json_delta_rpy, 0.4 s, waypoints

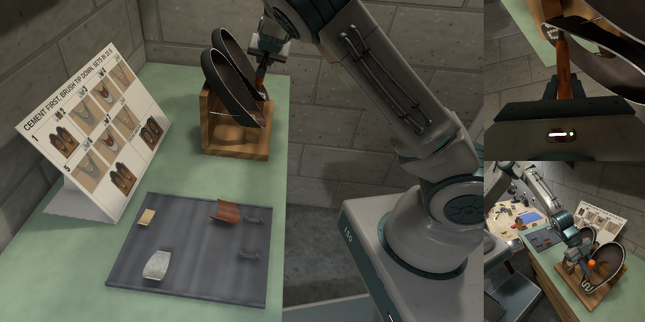R 233 -623 217, -11 -71 -70, 94 -31 16, 25. Camera 501 310 665, -17 -73 -66, -98 19 4

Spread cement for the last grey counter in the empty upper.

{"arm": {"position": {"x": -5.2, "y": -3.4, "z": 5.4}, "rotation": {"roll": 0.0, "pitch": 0.1, "yaw": -0.5}, "grip": 0.00}}
